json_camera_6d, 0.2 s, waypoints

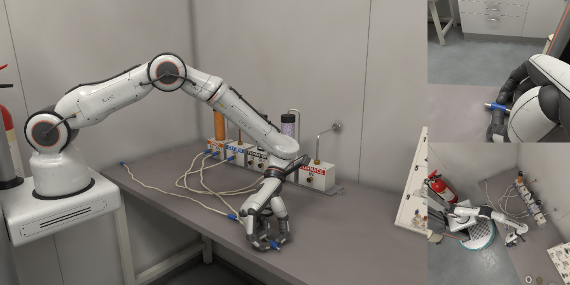R 161 286 943, 26 95 -18, -90 17 -40, 0, tips 26 52 153, 27 81 155, 9 62 98, -14 57 87, -30 57 78. Base. Camera 549, -5 -96 -29
{"arm": {"position": [0.161, 0.286, 0.943], "rotation": [0.348, -0.261, -0.900, -0.902, 0.170, -0.398], "gripper": 0.000, "thumb": [0.026, 0.052, 0.153], "index": [0.027, 0.081, 0.155], "middle": [0.009, 0.062, 0.098], "ring": [-0.014, 0.057, 0.087], "little": [-0.030, 0.057, 0.078]}, "base": [0.000, 0.000, 0.000]}

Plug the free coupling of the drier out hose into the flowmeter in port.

{"arm": {"position": [0.161, 0.288, 0.943], "rotation": [0.350, -0.261, -0.900, -0.901, 0.168, -0.400], "gripper": 0.000, "thumb": [0.028, 0.076, 0.140], "index": [0.030, 0.058, 0.142], "middle": [0.009, 0.062, 0.094], "ring": [-0.014, 0.058, 0.083], "little": [-0.030, 0.058, 0.075]}, "base": [0.000, 0.000, 0.000]}
